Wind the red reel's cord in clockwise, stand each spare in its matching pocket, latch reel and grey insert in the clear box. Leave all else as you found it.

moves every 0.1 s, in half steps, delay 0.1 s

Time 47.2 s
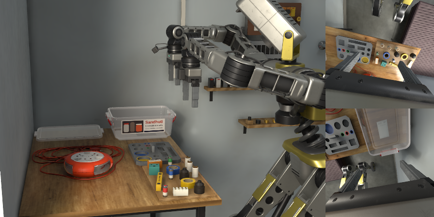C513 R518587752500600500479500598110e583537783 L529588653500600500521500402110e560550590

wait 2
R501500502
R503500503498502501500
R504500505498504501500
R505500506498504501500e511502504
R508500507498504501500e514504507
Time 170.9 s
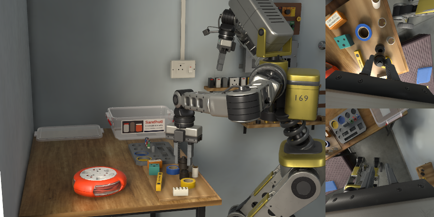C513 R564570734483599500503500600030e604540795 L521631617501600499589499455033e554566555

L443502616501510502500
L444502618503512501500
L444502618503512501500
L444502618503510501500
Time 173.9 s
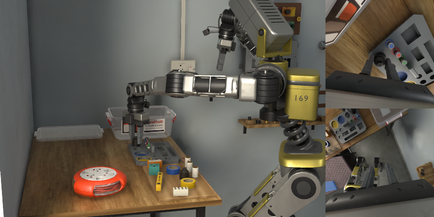C513 R564570734483599500503501600030e604540795 L478642706500600499574499432033e518571649

L500510500
L500506500
hold
hold
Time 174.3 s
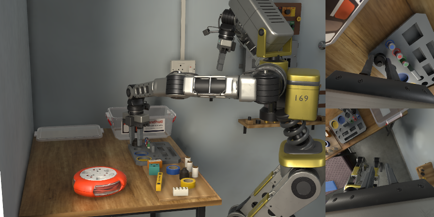C513 R564570734483599500503501600030e604540795 L478643706500600499574499432033e519572649

L500504500500502500507
hold
hold
hold
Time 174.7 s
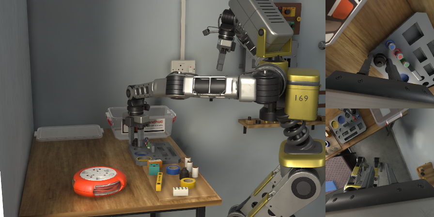C513 R564570734483599500503501600030e604540795 L478644706500600499573499432040e519572649

L500492500
L500466500
L501442493500496500500
L509432461500488500500
L518440424500478500500
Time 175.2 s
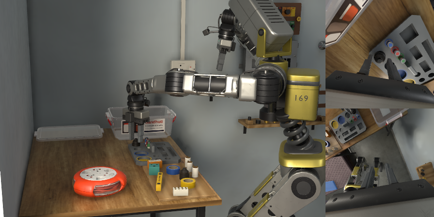C513 R564570734483599500503501600030e604540795 L478638705500600499574500432040e518568647

L526466394502468499500
L532494378502464499503e492460365
L534508372499462498500e504474369
L534510372499462498500e515482374
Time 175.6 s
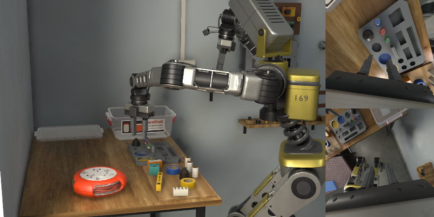C513 R564570734483599500503501600030e604540795 L483630685499600500586501449043e514558622

L534512372499462498500
L534512372499462498500
L534510372499464498500
L531510376500464500503
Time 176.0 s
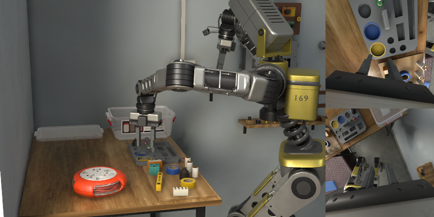C513 R564570734483599500503501600030e604540795 L490632659500600500597500474043e519556596

L529512390500468500500
L524514412499474498500
L518518437499482498500
L510522460499488498500
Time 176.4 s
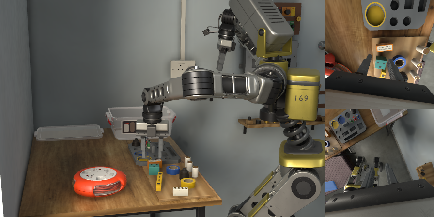C513 R564570734483599500503501600030e604540795 L496634636500600501600500497046e530558575

L504516480
L502506495498498501500
hold
hold
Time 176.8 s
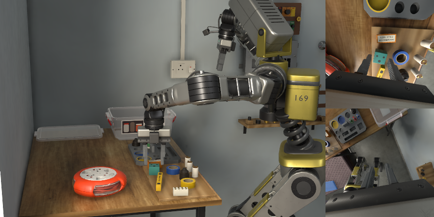C513 R564570734483599500503501600030e604540795 L498637630500600501600500503046e533560571

hold
L498510501499500498500e494496507
L499520503e493498508
L501522502
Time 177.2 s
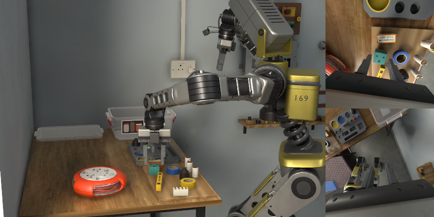C513 R564570734483599500503501600030e604540795 L498638630500600500600500503046e533560572

L502520499
L500512500
L498506501500498500500
hold
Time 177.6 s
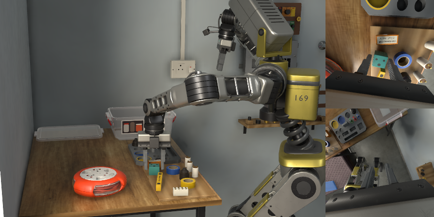C513 R564570734483599500503501600030e604540795 L498642630501600500600499503046e532560573

L500500500
L500500500500500500487
hold
L500500500
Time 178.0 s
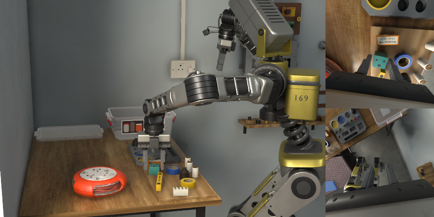C513 R564570734483599500503501600030e604540795 L498642631501600500600499504046e532561573

hold
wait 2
L500474500
L501448508
L502444543500498500500
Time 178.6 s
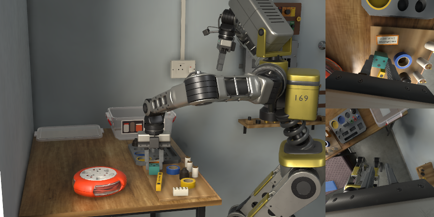C513 R564570734483599500503501600030e604540795 L498640630501600500600499504035e532560573

L506458581500496500500
L505476608500494500500e449472580
L507492618500492500500
L509500621500492500500
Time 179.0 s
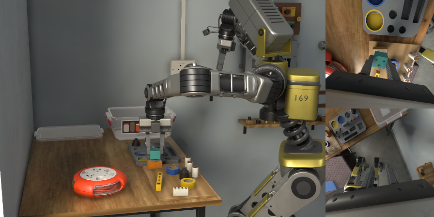C513 R564570734483599500503500600030e604540795 L499631645501600500600499507035e526555582

L509502621500494500500
L508502619500494500500
L508502619502492499500
L508502619503492501500e483504613
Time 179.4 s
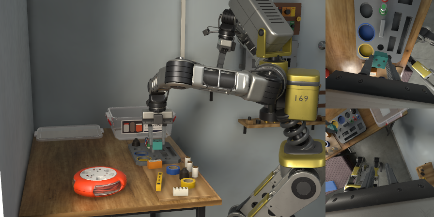C513 R564570734483599500503500600030e604540795 L500631671501600499599500512035e516554605

L506502620501494502500e492506613
L507504613500494500500e501512607
L507506602502494499500e507516598
L505512583503496501500
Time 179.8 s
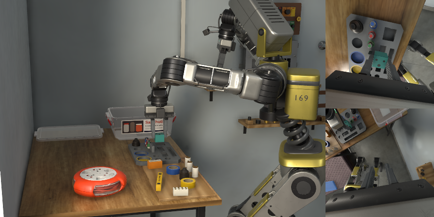C513 R564570734483599500503500600030e604540795 L502632696501600499599499517035e514556629

L504518562501496502500
L502530534
L500536513
L499528503
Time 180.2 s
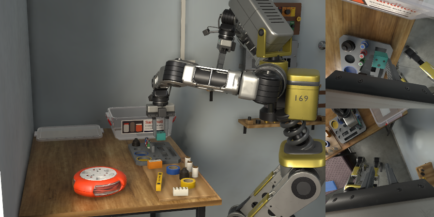C513 R564570734483599500503501600030e604540795 L503636710501600499598499520035e517560642

hold
hold
hold
hold
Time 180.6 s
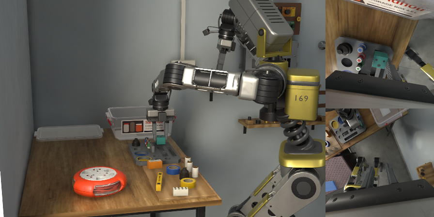C513 R564570734483599500503501600030e604540795 L503639710500600500598500520035e517562643

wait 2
L498500501
L498502501500498500500
L500506500
L500506500
L500506500
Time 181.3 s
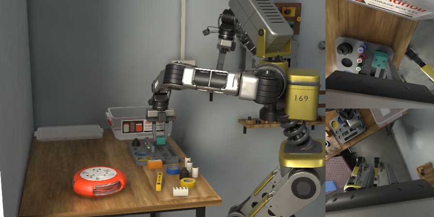C513 R564570734483599500503501600030e604540795 L503640710500600500598500521035e517563643

L500508500
L500512500
L500512500
L500510500
